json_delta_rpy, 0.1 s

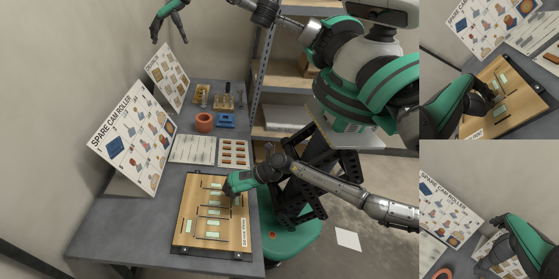R 656 -159 432, -3 1 -100, 100 0 -3, 96, tips 15 -12 123, 21 106 124, 4 106 125, -13 107 122, -28 104 102. L 409 253 56, 10 6 -99, -99 9 -9, 0, tips 15 -40 124, 23 -52 125, 7 -53 125, -10 -43 56, -22 -42 50. Base. Camera 506 624 657, -1 -73 -68, -100 -1 3

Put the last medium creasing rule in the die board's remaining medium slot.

{"left": {"position": {"x": -0.1, "y": 0.5, "z": -0.6}}}
